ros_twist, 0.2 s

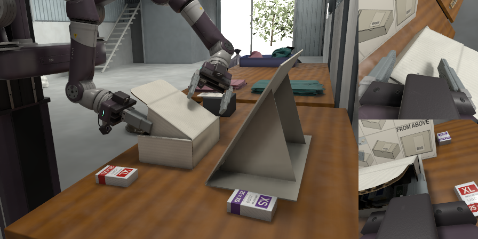R 445 -94 100, 93 -1 -37, -3 -100 -4, 2. L 549 71 134, 4 -82 -57, -79 -37 48, 94. Base. Camera 833 -776 330, -39 88 -27, 92 39 -4

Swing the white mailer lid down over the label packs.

right_twist: {linear: {x: 0.000, y: 0.000, z: 0.000}, angular: {x: 0.00, y: 0.00, z: 0.00}}
right_gripper: {position: 0.000}
left_twist: {linear: {x: -0.015, y: -0.076, z: -0.060}, angular: {x: 0.01, y: -0.10, z: -0.14}}
left_gripper: {position: 0.094}
cmd_vel: {linear: {x: 0.000, y: 0.000}, angular: {z: 0.00}}
